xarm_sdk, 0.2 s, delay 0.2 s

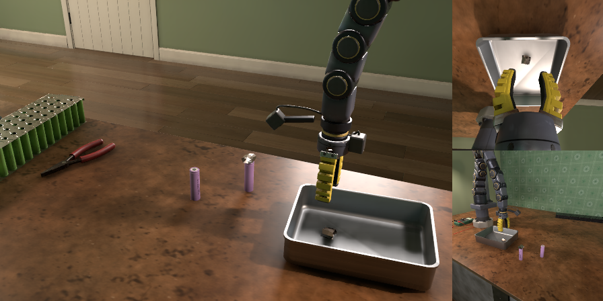R 351 -134 102, 0 0 -100, 0 -100 0, 40. Camera 237 513 486, 37 -81 -45, -91 -42 0
arm.set_servo_cartesian([350.6, -133.8, 102.2, -179.9, -0.2, -0.1])
arm.set_gripper_position(385)

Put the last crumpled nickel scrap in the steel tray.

arm.set_servo_cartesian([418.2, -164.7, 126.8, -179.9, -0.4, 3.6])
arm.set_gripper_position(364)
